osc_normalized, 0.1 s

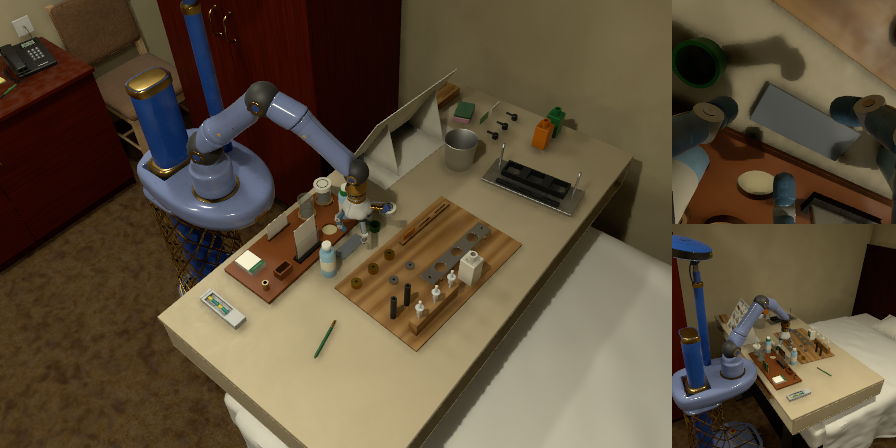R 534 169 935, -1 1 -100, -1 -100 -1, 71, tips 0 -44 147, 38 22 146, -38 22 146. Base. Camera 1343 -759 2332, -47 48 -74, 75 66 -5

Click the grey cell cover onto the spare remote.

[-0.002, -0.014, -0.058, -0.005, -0.009, -0.001, -0.01, 0.000, 0.000, 0.000, 0.000, 0.000, 0.000, 0.000, 0.000, 0.000, 0.000, 0.000, 0.000]
